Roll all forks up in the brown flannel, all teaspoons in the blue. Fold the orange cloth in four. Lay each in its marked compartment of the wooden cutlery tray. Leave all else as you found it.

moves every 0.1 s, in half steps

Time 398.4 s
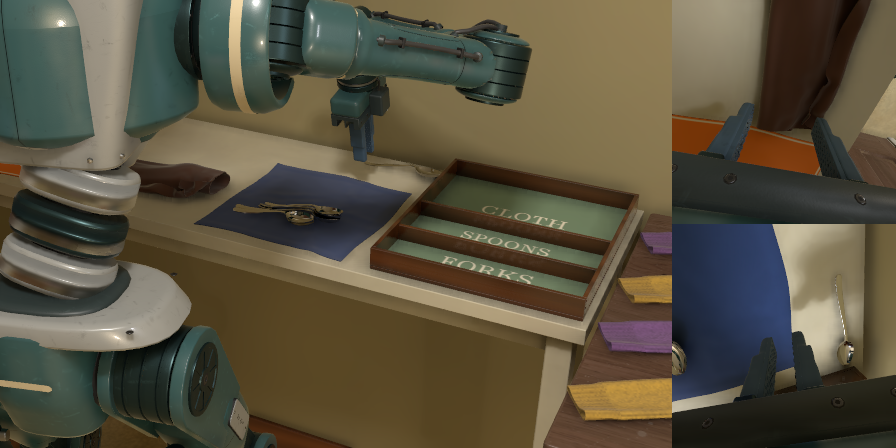C528 R515663627509598518543479588018e549602553 L409664642500600500461500408060e343613605

R570512557507500499500
R563514552505500498500
R546514540505500498500
R529514529503500497500
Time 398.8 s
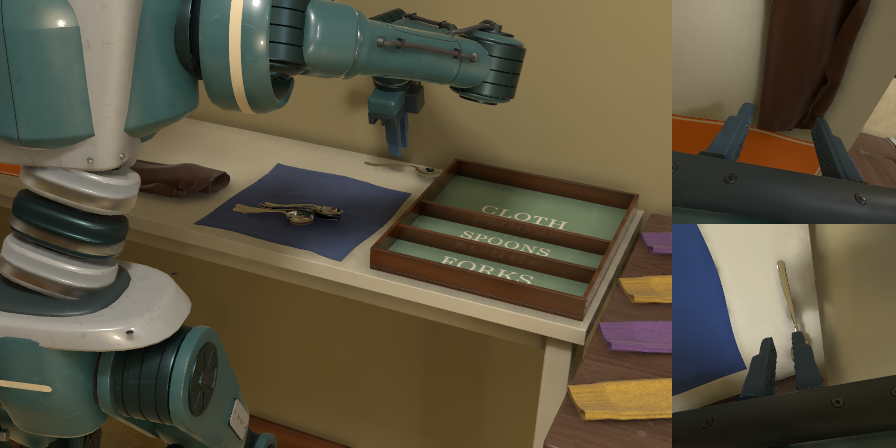C528 R528666638510597522542475587018e548602556 L409664642500600500461500408060e343613605

R515518515
R504520506
R499518502
R499514502
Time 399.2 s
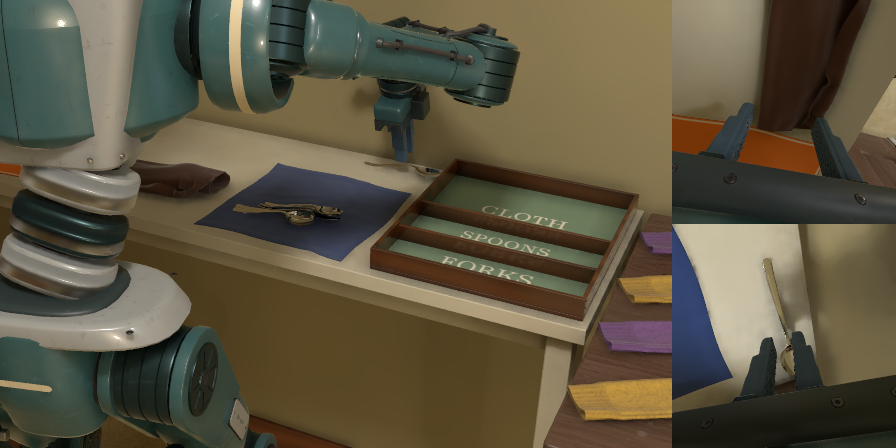C528 R530670640511597523542475587018e546604557 L409664642500600500461500408060e343613605

hold
hold
R500500500
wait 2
R501504503
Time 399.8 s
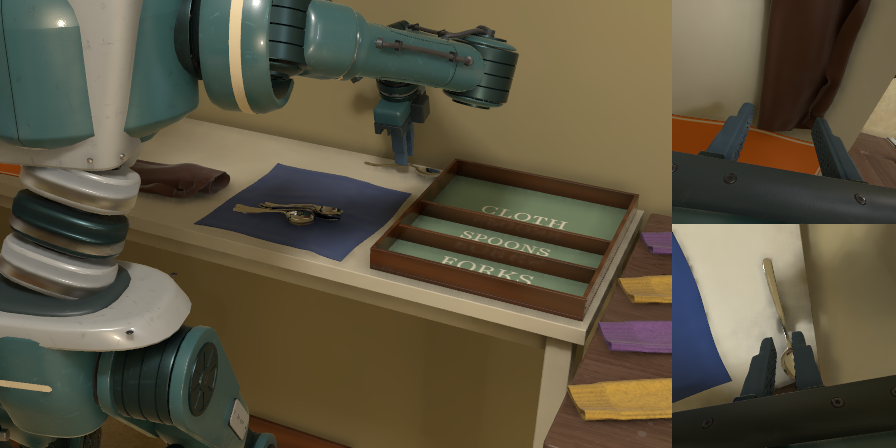C528 R531671641512597523542474587018e546604557 L409664642500600500461500408060e343613605

R503510503
R502516505
R501520507
R502518505
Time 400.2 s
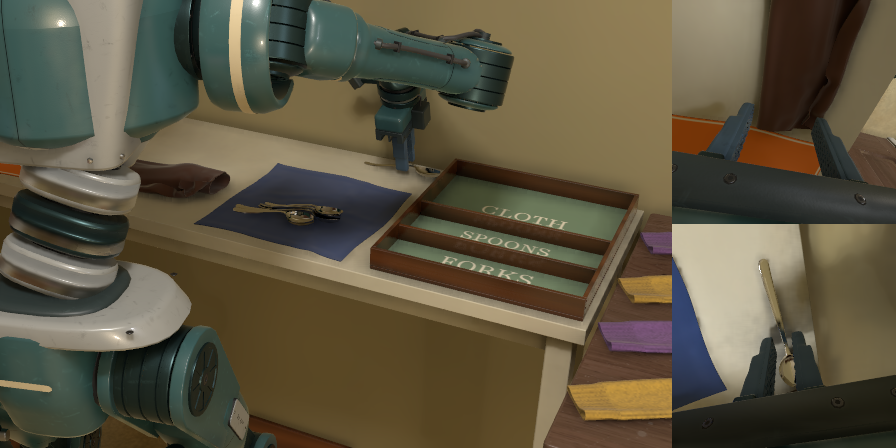C528 R531674642511597523542474587018e545606558 L409664642500600500461500408060e343613605

R501512503
R501506503
hold
R500500500
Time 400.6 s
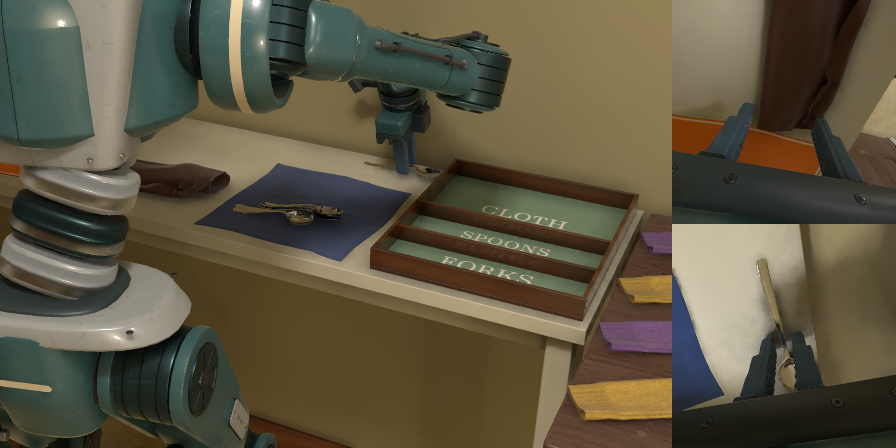C528 R531676642512597523542474587018e544607559 L409664642500600500461500408060e343613605

R500500500500500500496
hold
R500500500500500500496
hold
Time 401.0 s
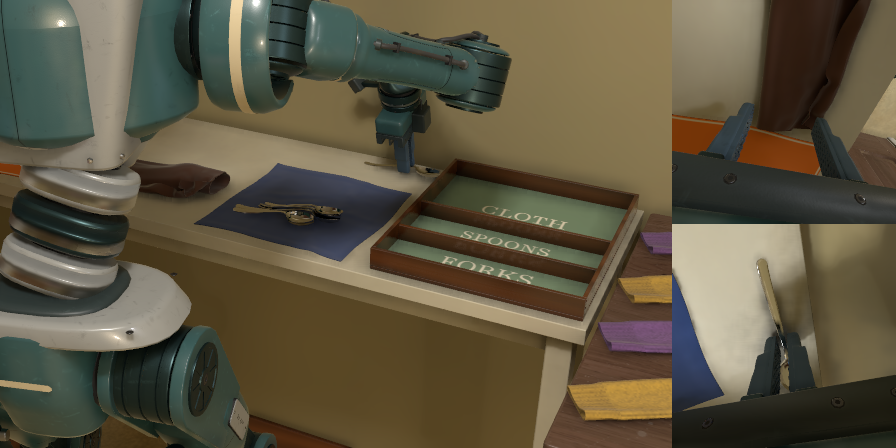C528 R531676642512597523542474587009e544607559 L409664642500600500461500408060e343613605

R500500500502500501497
hold
R500500500500500500497
hold
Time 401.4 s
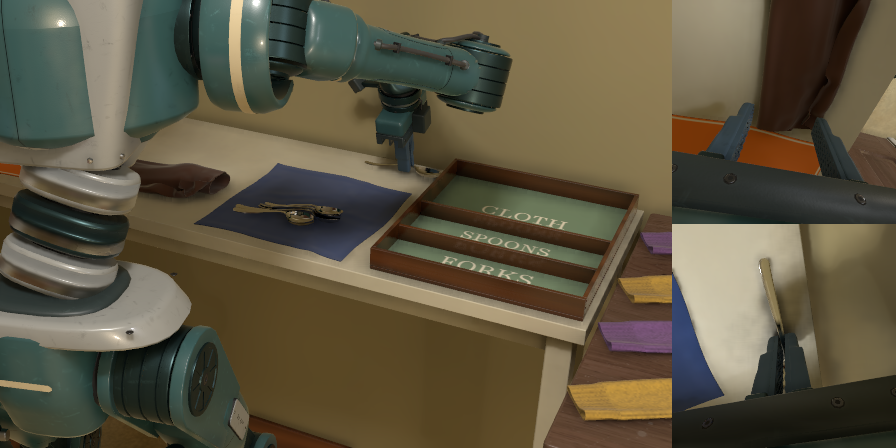C528 R531676642511597523542474587004e545607559 L409664642500600500461500408060e343613605

hold
R500500500500500500505
hold
hold
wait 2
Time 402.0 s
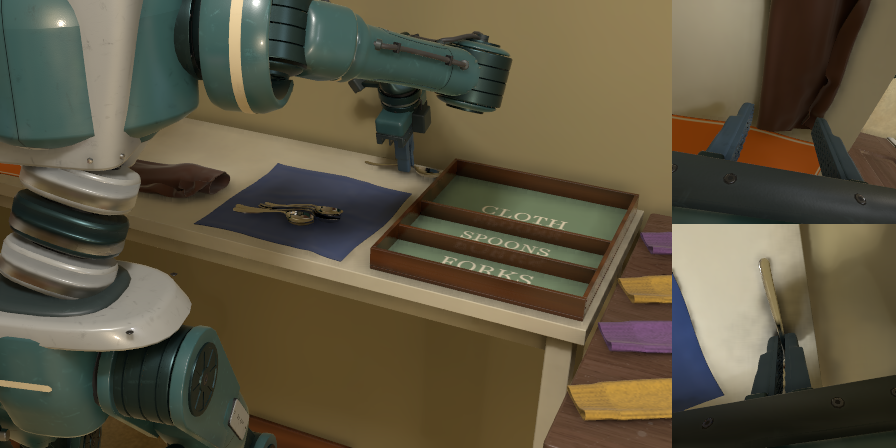C528 R531676642511597523542474587005e545607559 L409664642500600500461500408060e343613605

R499488497
R498476495
R497464492
R494462489
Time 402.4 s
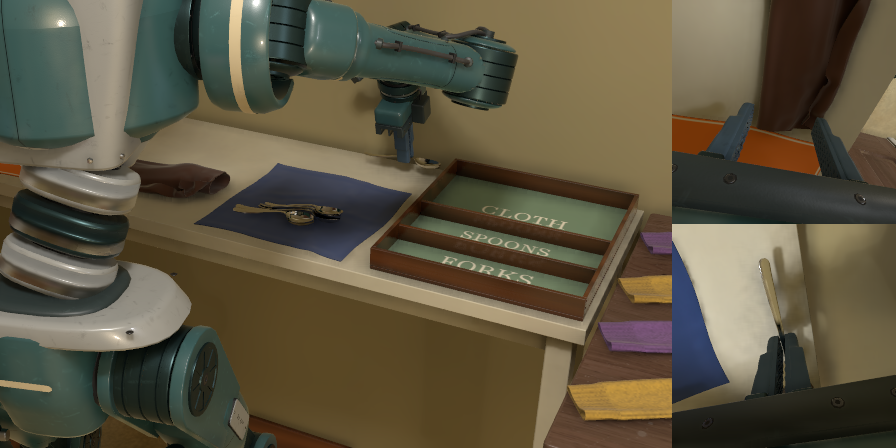C528 R531670641511597524542474587005e546605557 L409664642500600500461500408060e343613605

R486466486
R479472478
R462476467
R445478456e512486486
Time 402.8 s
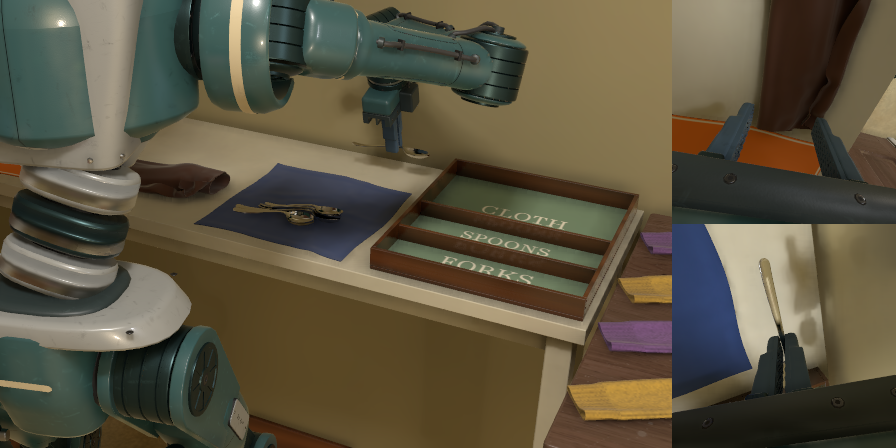C528 R524664635512596524542474587005e549603554 L409664642500600500461500408060e343613605

R432482449497500501500
R428484444
R428490444497500501500
R428494444497500501500
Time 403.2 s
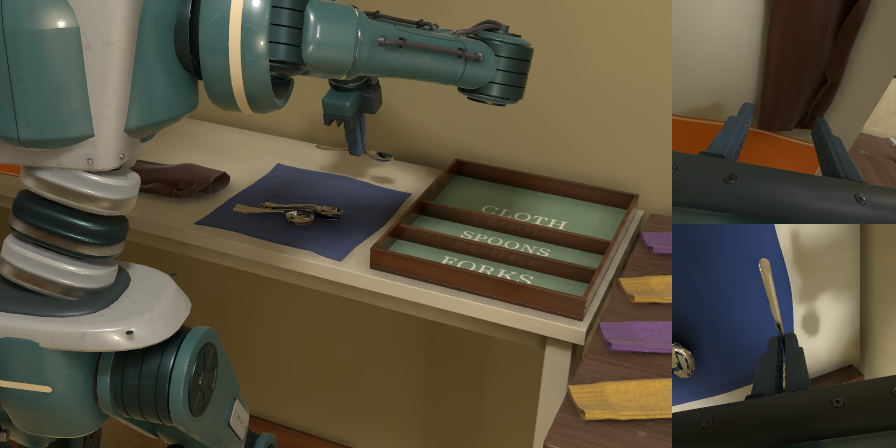C528 R510661624511597523542475587005e550602552 L409664642500600500461500408060e343613605

R427500442
R425506439497500501500
R424512437
R423516436
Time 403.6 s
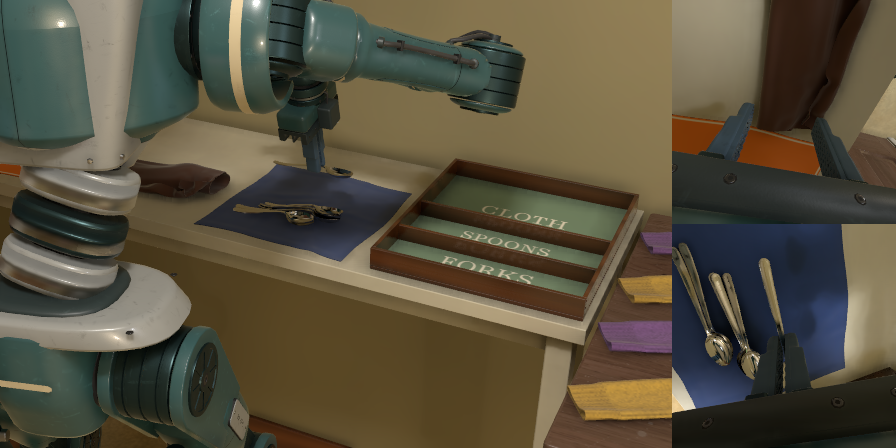C528 R492663609511597521542476587005e548605554 L409664642500600500461500408060e343613605

R427520440499500502500
R439520449
R458518465
R474518479497500501500
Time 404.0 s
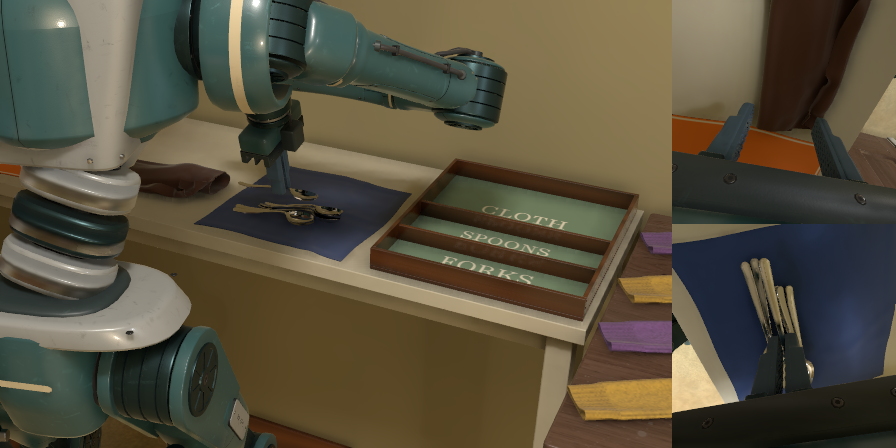C528 R480667599510597521543477587005e544611557 L409664642500600500461500408060e343613605

R487518490
R497518497
R500518500
R502516501
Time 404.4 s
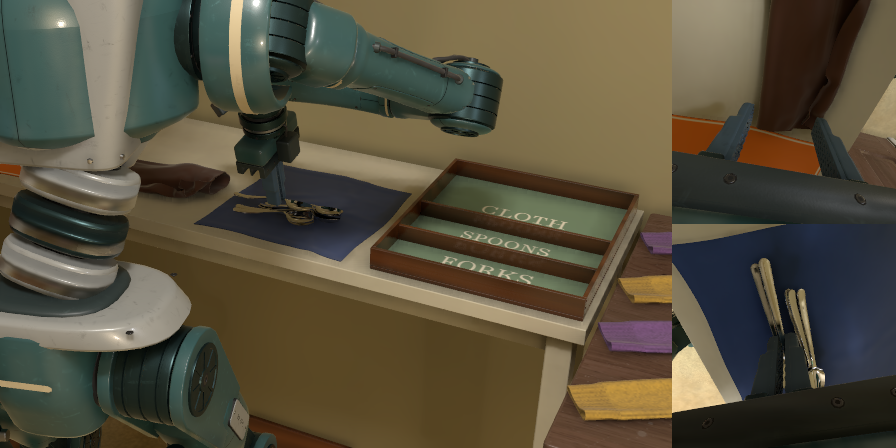C528 R479671598510598520543478588005e542614557 L409664642500600500461500408060e343613605

R502512501
R500508500
hold
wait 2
R500502500
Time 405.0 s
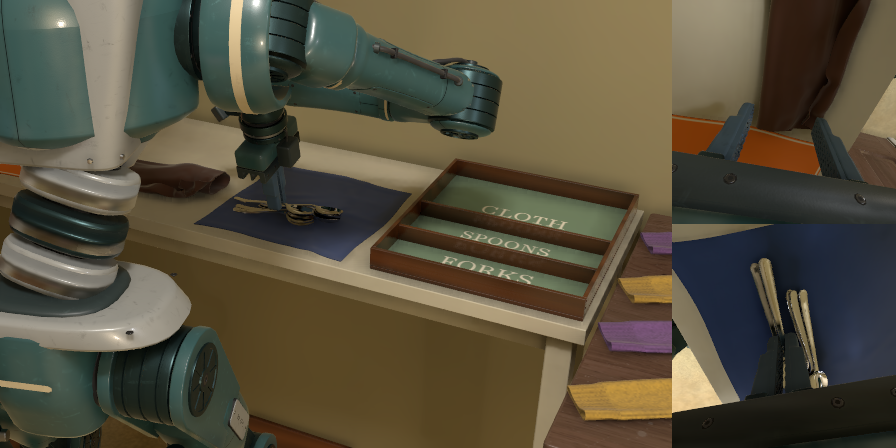C528 R479672598510598520543478588005e542614556 L409664642500600500461500408060e343613605

R500506500
hold
hold
hold
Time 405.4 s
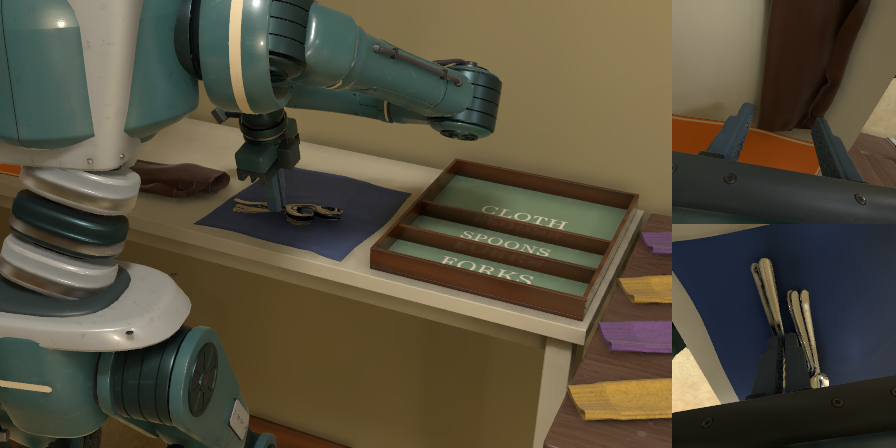C528 R479673598510598520543478588005e542615556 L409664642500600500461500408060e343613605

R500500500500500500510
R500500500500500500507
hold
hold
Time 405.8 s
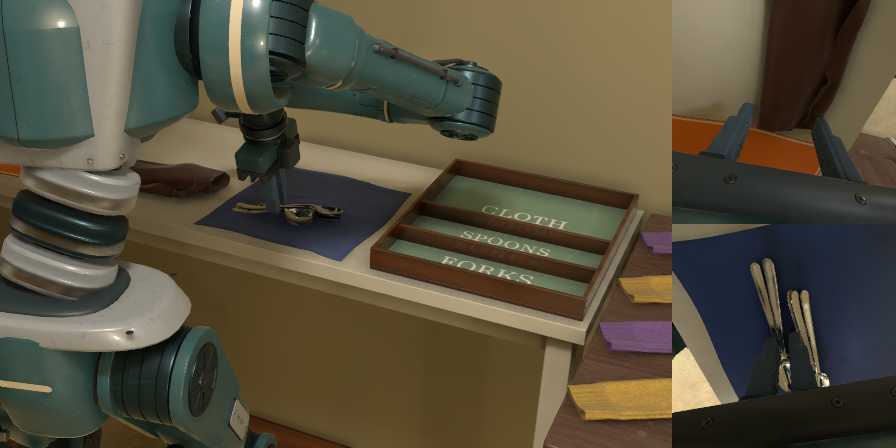C528 R479673598510598520543478588012e542615556 L409664642500600500461500408060e343613605

hold
hold
R500492500500500500504e502490505
R500484500500500500508
R499480497
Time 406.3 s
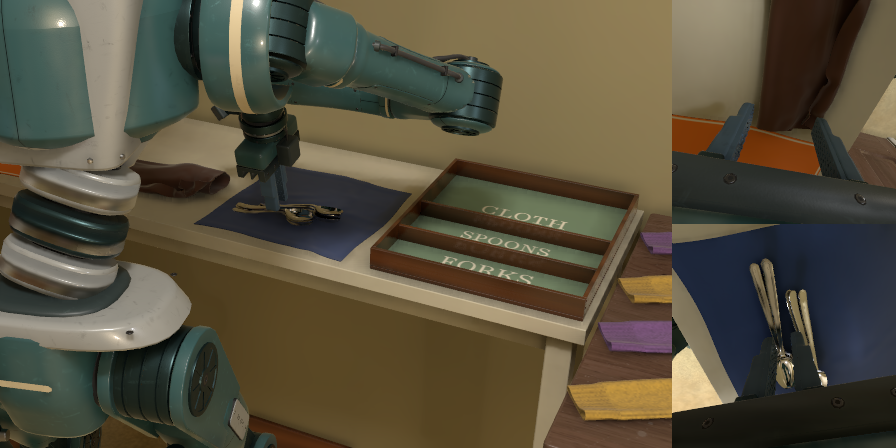C528 R479671598510598520543478588020e543613557 L409664642500600500461500408060e343613605

R501480498500500500517
R507484499495500502500
R512490498487500505525
R518492499481500509500
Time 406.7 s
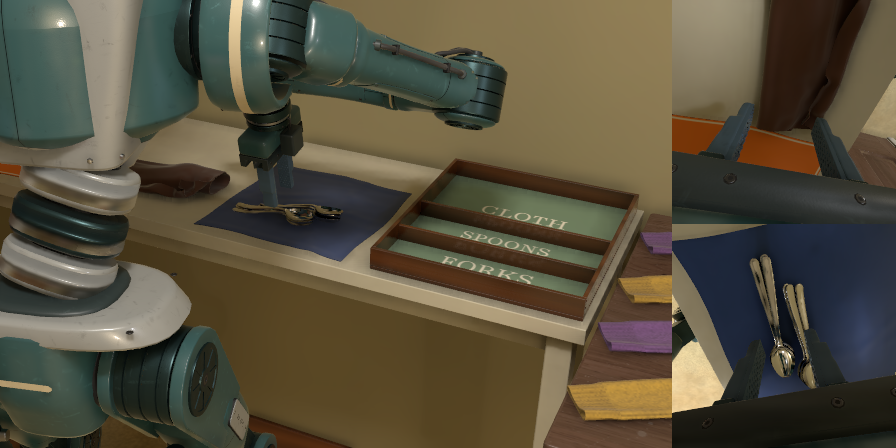C528 R480668598508598517543481588041e544611556 L409664642500600500461500408060e343613605

R520492499478500511524
R518494499481500509500
R513496499484500507500
hold
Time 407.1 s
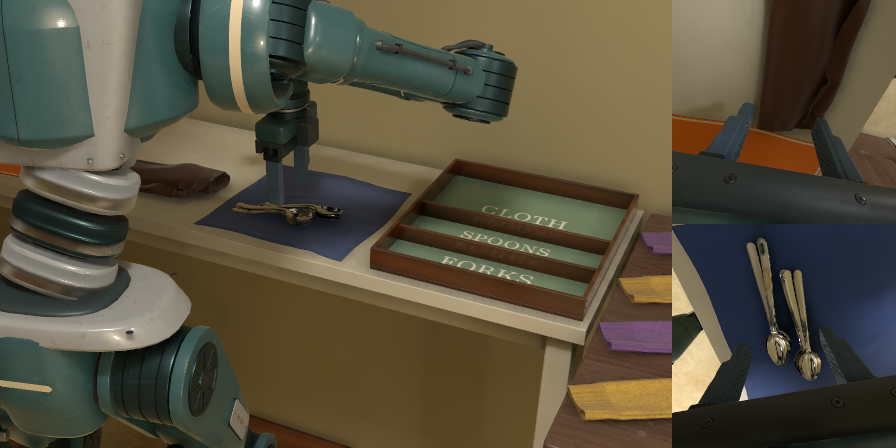C528 R484667598501600501544499590070e546608555 L409664642500600500461500408060e343613605

R502500501497500501500
hold
hold
R503508499
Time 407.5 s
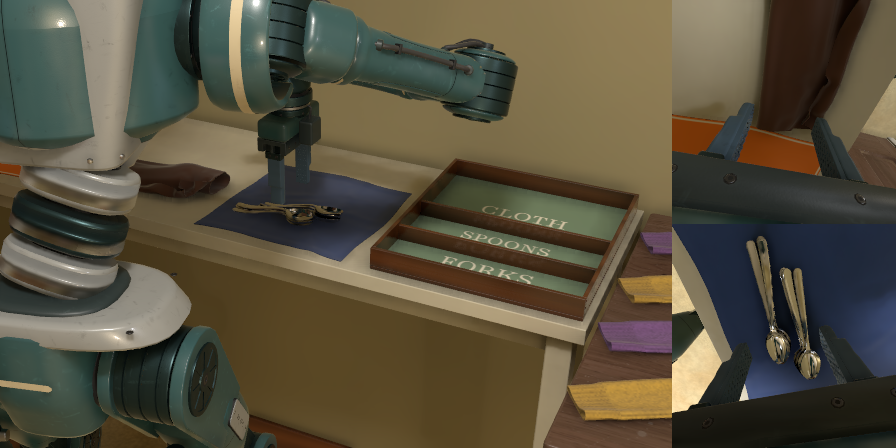C528 R484666598500600500544500590070e546608555 L409664642500600500461500408060e343613605

R505516498500500500497
R508524497500500500497
R508532497
R510534497
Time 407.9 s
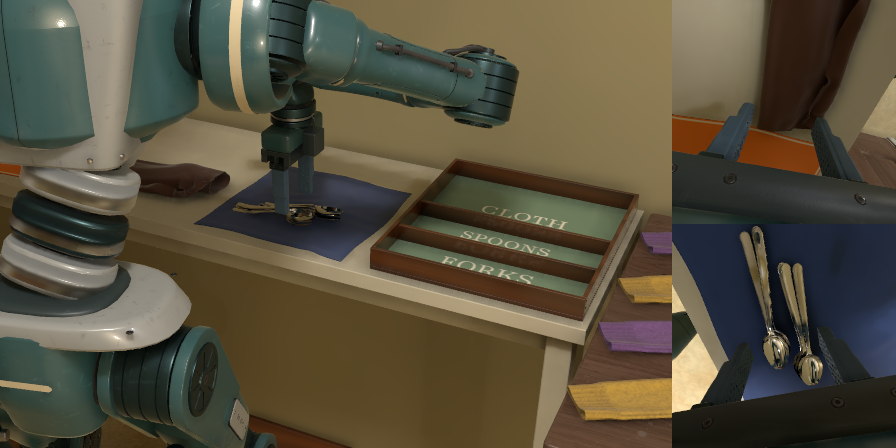C528 R486672597500600500544500590067e546610553 L409664642500600500461500408060e343613605

R510530497
R507522499
R504512502500500500497
R502506501500500500496
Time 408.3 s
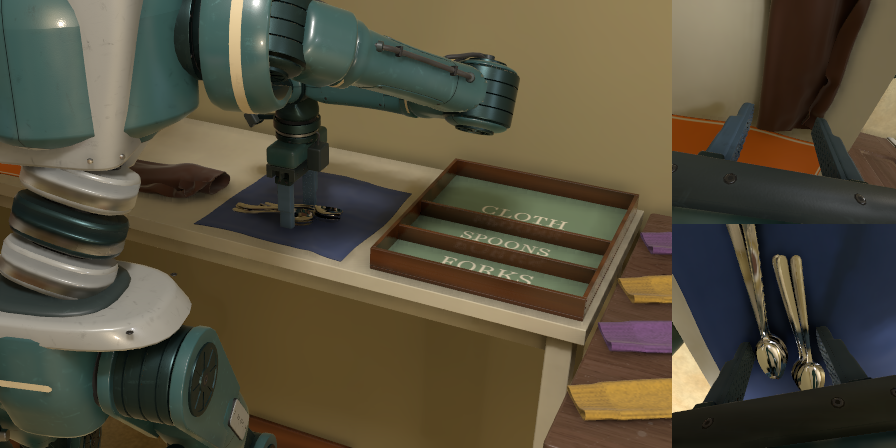C528 R487677597500600500544500590064e547611552 L409664642500600500461500408060e343613605

R501502503500500500497
R503500503
R502498505500500500497
R500500504
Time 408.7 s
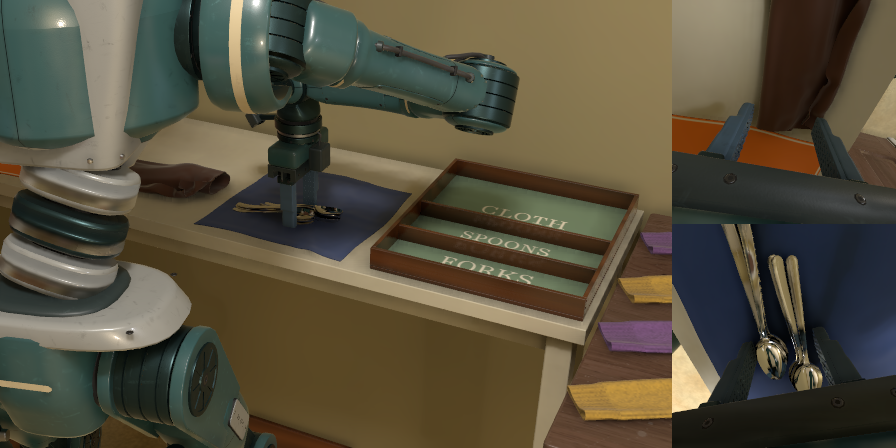C528 R488677598500600500544500590058e546611552 L409664642500600500461500408060e343613605

R500500504500500500497
hold
R502500501500500500497
hold
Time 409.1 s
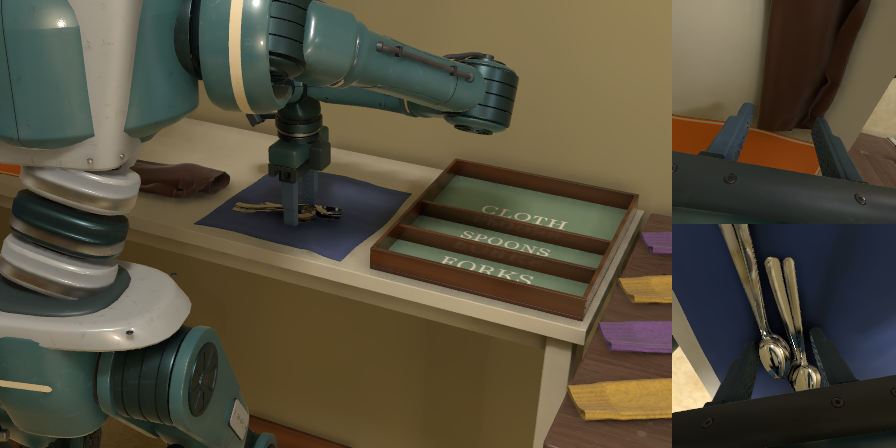C528 R488677598500600500544500590052e546611552 L409664642500600500461500408060e343613605

R500500500500500500497
R500500500
R500500500500500500497
hold
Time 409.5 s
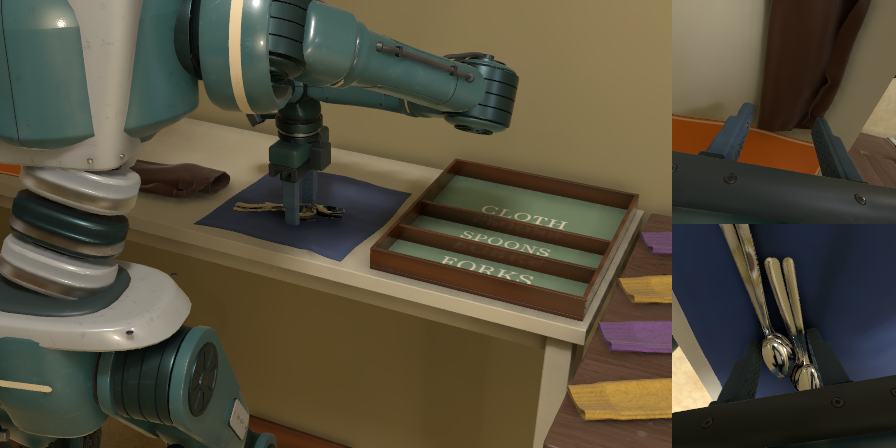C528 R488677598500600500544500590046e546611552 L409664642500600500461500408060e343613605

R500500500500500500497
hold
R500500500500500500497
hold
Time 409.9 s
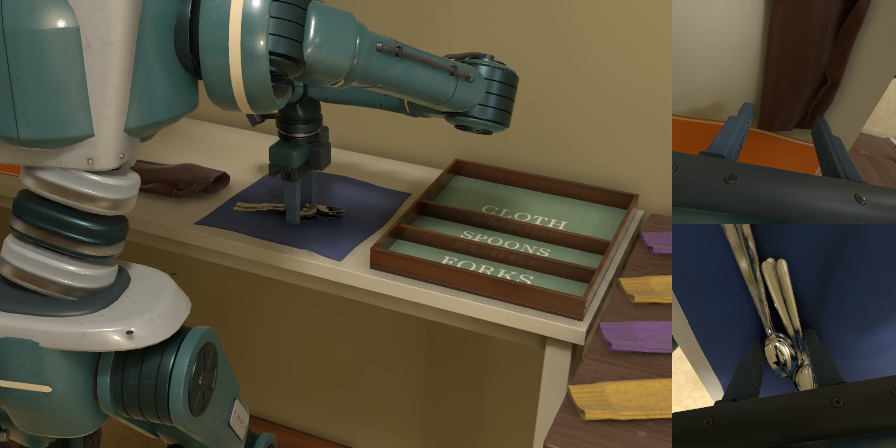C528 R488677598500600500544500590040e546611552 L409664642500600500461500408060e343613605

hold
hold
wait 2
R500500500500500500503
R500498500500500500506
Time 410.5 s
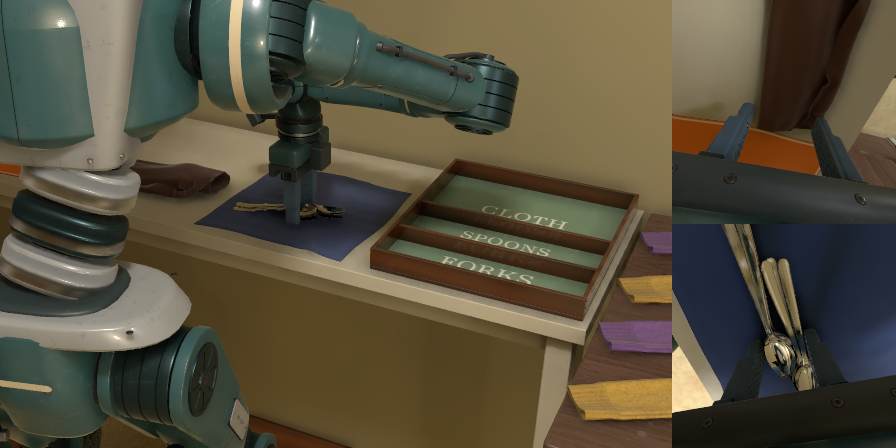C528 R488677598500600500544500590045e546611552 L409664642500600500461500408060e343613605

R500496500
R500496500
R500494500
R500490500
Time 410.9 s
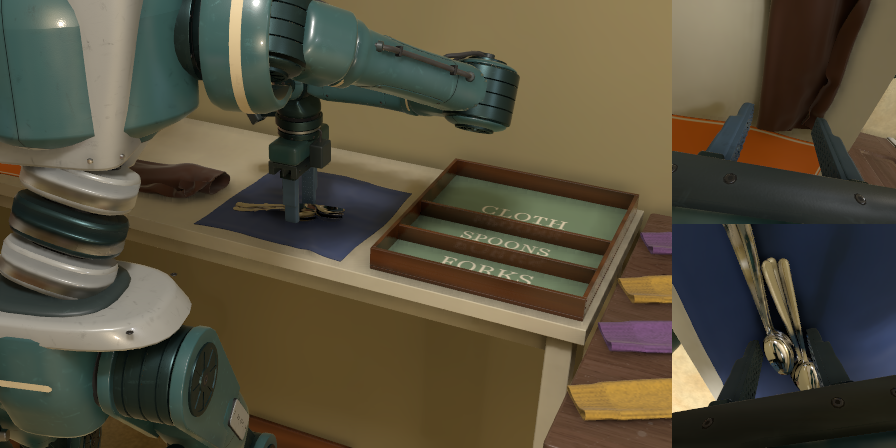C528 R488676598500600500544500590046e547611552 L409664642500600500461500408060e343613605

R500486500500498500500
R499482497500496500503
R499478497500494500500
R499474497500494500500
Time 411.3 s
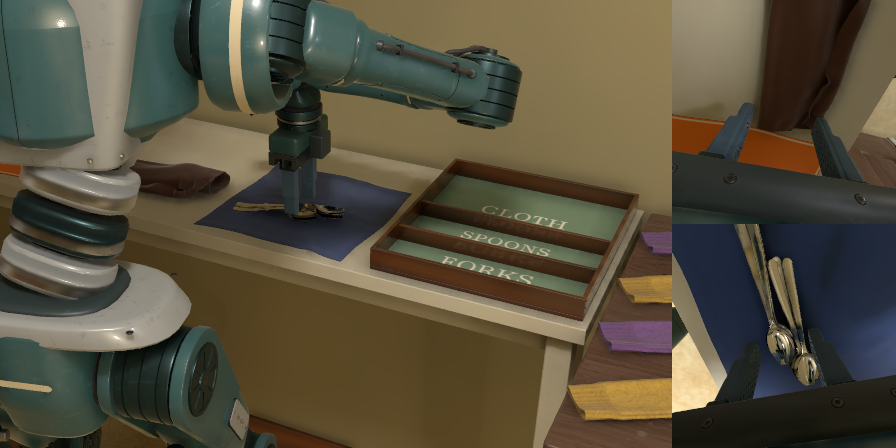C528 R488672598500600500541500591049e547609552 L409664642500600500461500408060e343613605

R499474497500494500500
R499478497500492500500
R499480497500490500500
R496480494500484500500
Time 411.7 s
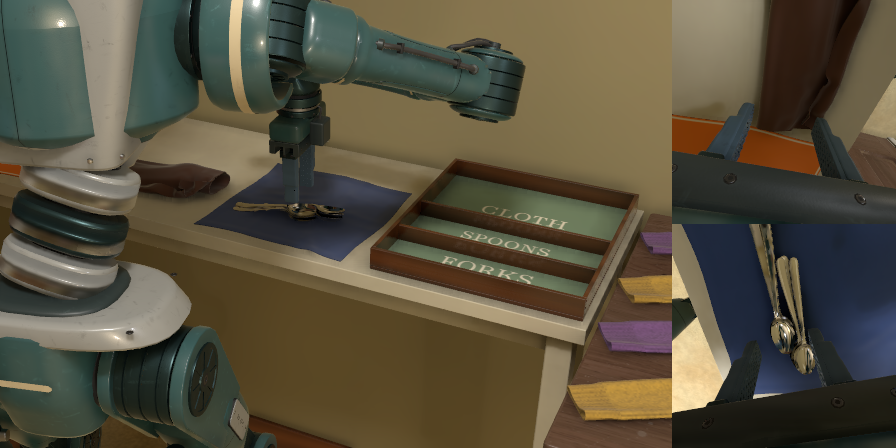C528 R488666597500600500534500594049e548607552 L409664642500600500461500408060e343613605

R495482491500476500500
R494484489500470500497
R493484486498466499500
R495486487498468499500
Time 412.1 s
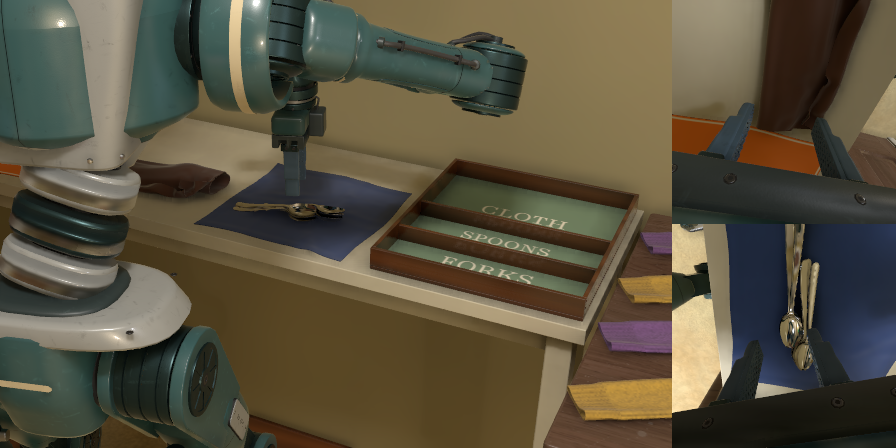C528 R486662594501600500511500599046e548605553 L409664642500600500461500408060e343613605

R496492490499474502500
R498496495500484500500
R499498497500494500500
hold
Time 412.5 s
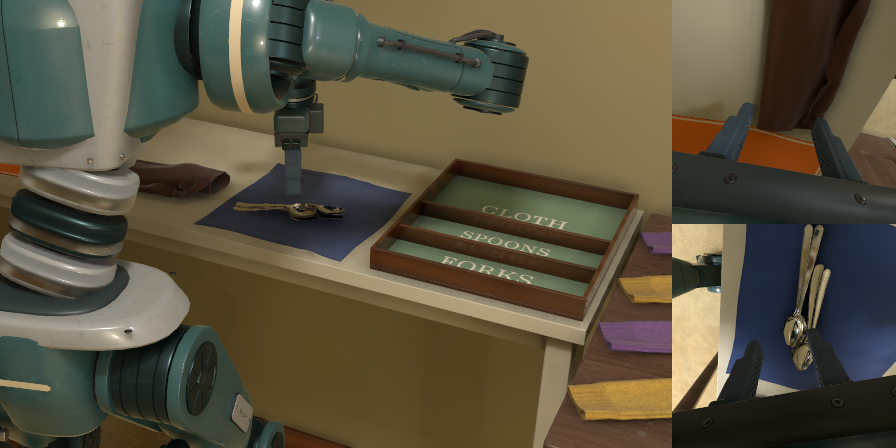C528 R486662593500600500501500600046e549605552 L409664642500600500461500408060e343613605

R500500500
hold
B500499495
B501495481
B503489463
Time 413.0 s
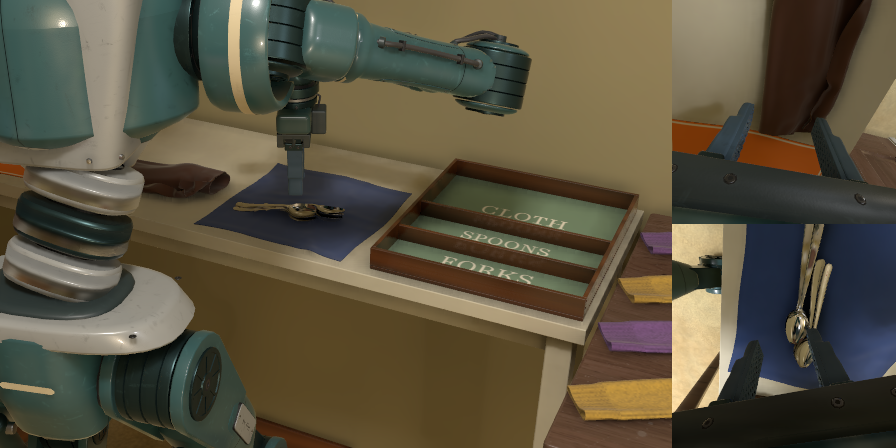C528 R488661592500600500504500600046e550605549 L412664642500600500459500409060e345613607

B504485450
B504484446
L500500500 B503487452
B502491467
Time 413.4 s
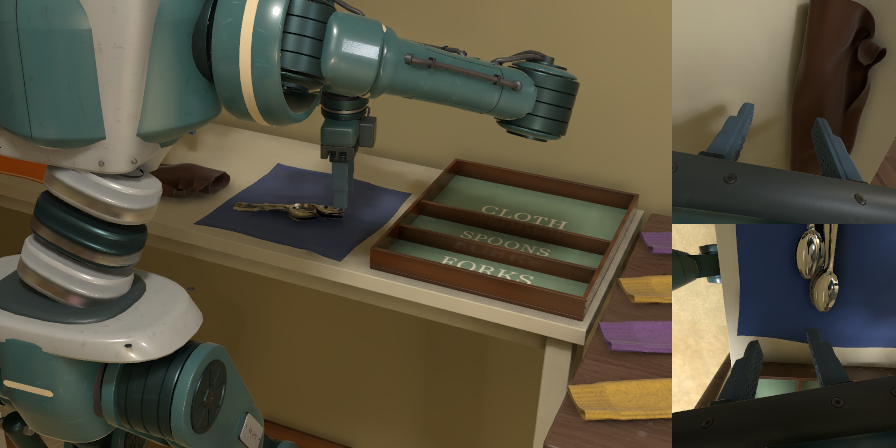C528 R506662581500600500519500598046e560605530 L439664643500600500445500416060e367613619

B501496486
hold
hold
hold
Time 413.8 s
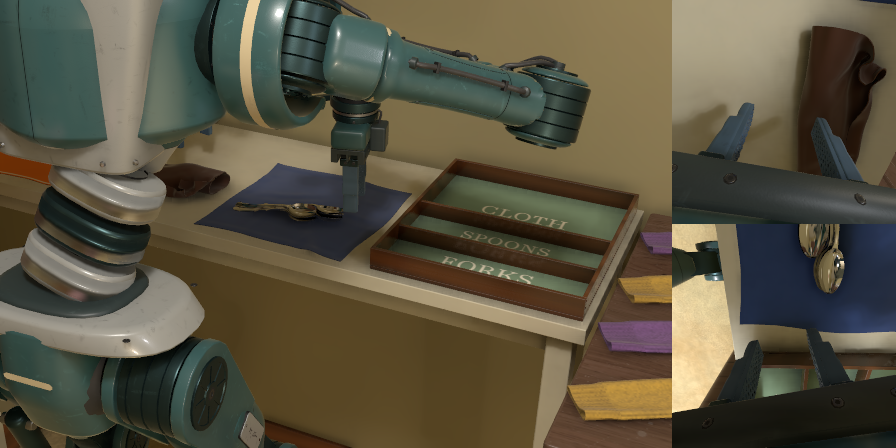C528 R508662579500600500521500598046e562605527 L442664642500600500443500418060e370613620

hold
R499500497500496500500 L502498490500504500496
R496502494500492500497 L505496476500510500493
R496504490500488500500 L511494461500516500500
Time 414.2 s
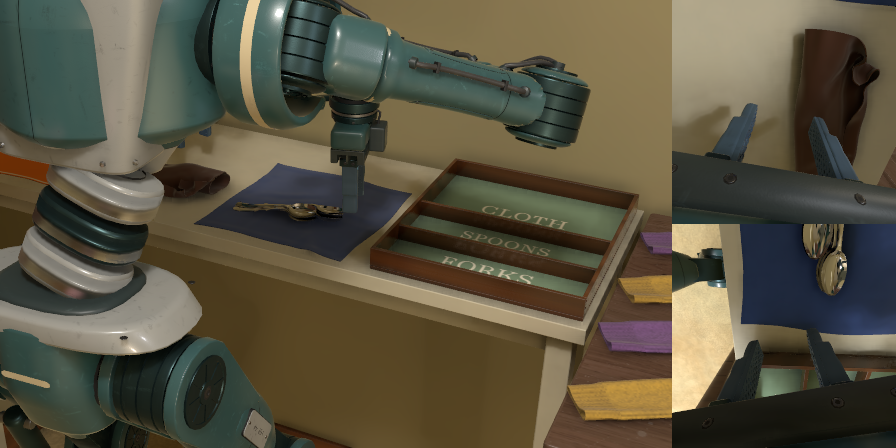C528 R508662579500600500519500598045e562605526 L443664640500600500441500420053e370613620

R495506487500482500496 L515494448500522500496
R493506486500478500500 L518492436500526500500
R492506484500478500500 L520492430500528500496
R493508484500478500500 L520494430500528500500
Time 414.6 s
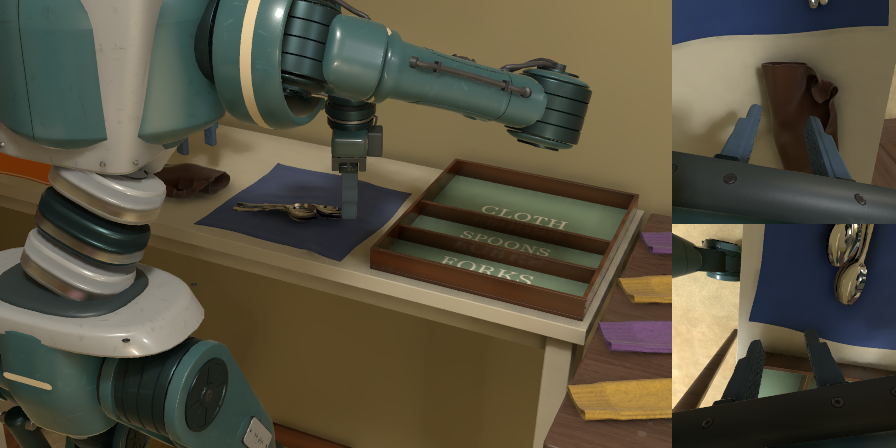C528 R506663576500600500503500600041e562605525 L447662627500600500427500432045e372615620

R493510486500478500500 L518498434498526499500
R492510488500478500500 L515504437497524501500
R493512491500480500497 L514510434499524502497
R495514491499480502497 L515516433500524500500
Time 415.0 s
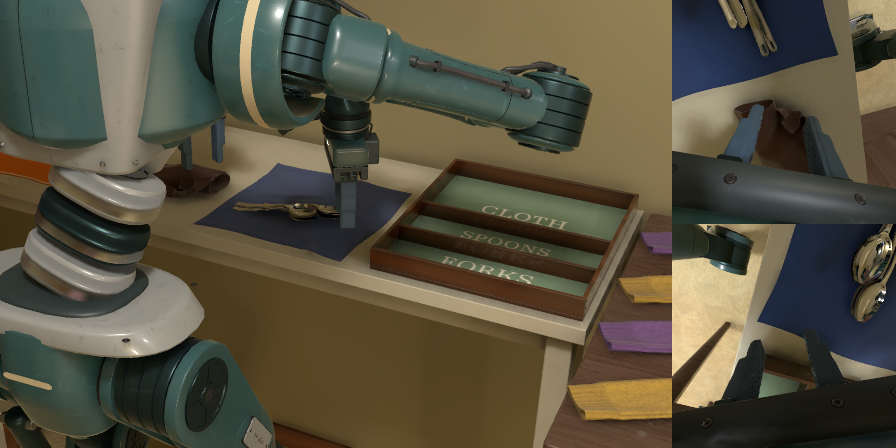C528 R505665573500600500487500599038e562605524 L450663612499600500415500448042e376617619

R493516491499478502500 L517522433500524500500
R494516493500480500500 L515526437500524500500
R494514493500482500500 L513524443498520499496
R496512494500486500500 L509518458498514499500
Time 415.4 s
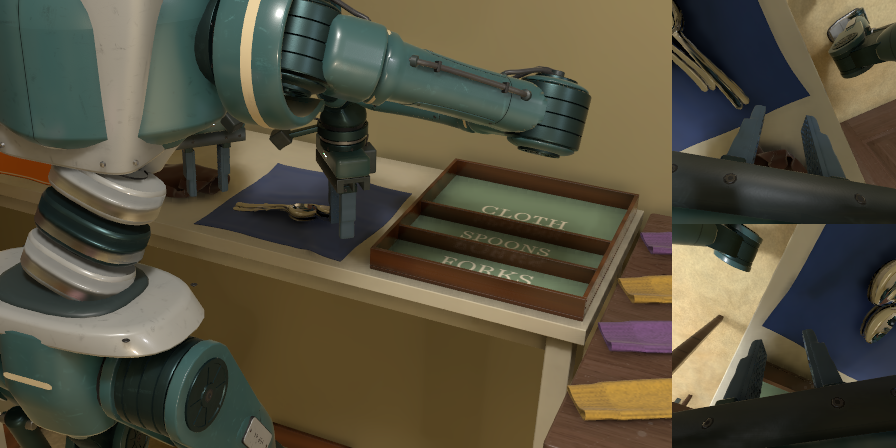C528 R503669571500600500472500596038e562606524 L454668598500600500407500463038e381621617

R497508497500492500500 L505512472500510500500
R498504499500496500500 L503508486
hold
L500500500
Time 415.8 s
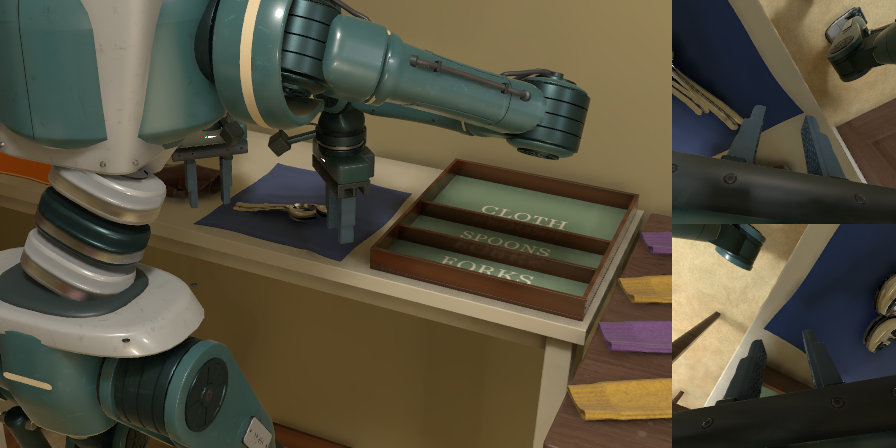C528 R503670571500600500468500595038e562607524 L455670594500600500405500467038e383623616

hold
hold
R498508499 L497508501500504500500
R494516498500502500497 L497518503500506500500
R493522497 L497522503500506500500
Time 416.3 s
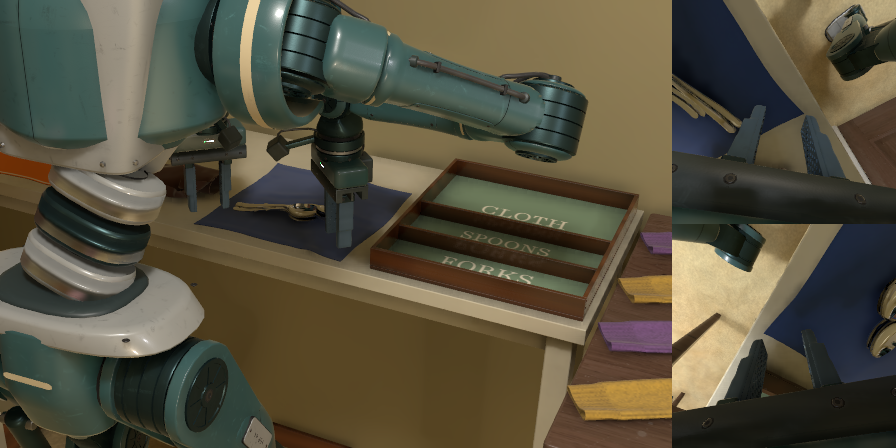C528 R502672571500600500469500595035e561608524 L454672595500600500405500470038e382623616

R494524498500502500500 L496524500500506500500
R496520498 L497520501500504500500
R498514499 L500514500
R500510500 L500512500
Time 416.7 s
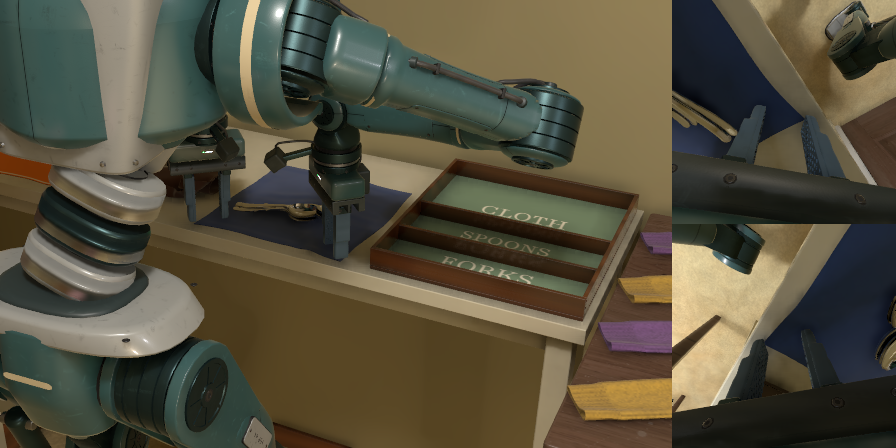C528 R502676570500600500469500595035e560610524 L454676595500600500404500472038e382624615

R500510500 L500510500
R500508500 L500506500
R500504500 L500504500
R500502500
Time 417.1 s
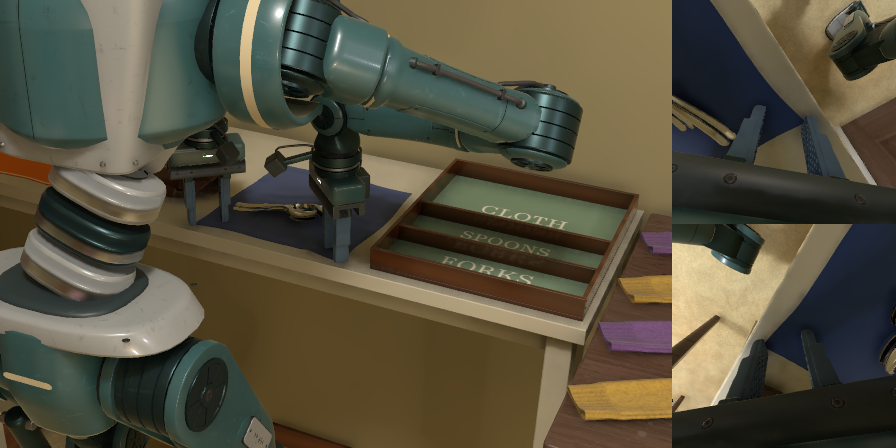C528 R502678570500600500469500595035e560611524 L454678595500600500404500472038e381625615

hold
L500500500500500500497
hold
hold
hold
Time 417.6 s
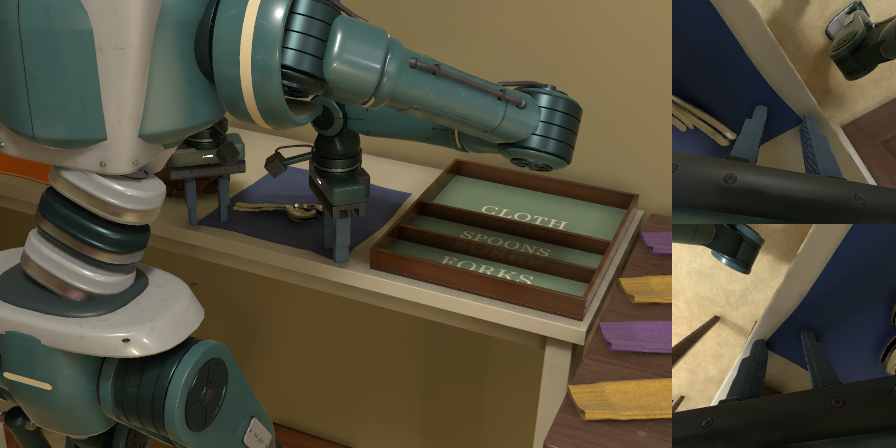C528 R502678570500600500469500595035e560611524 L454678595500600500404500472035e381625615

hold
R499500502500500500497 L503500499500500500497
R498500506 L506500500
R497500507500500500497 L507500503500500500497
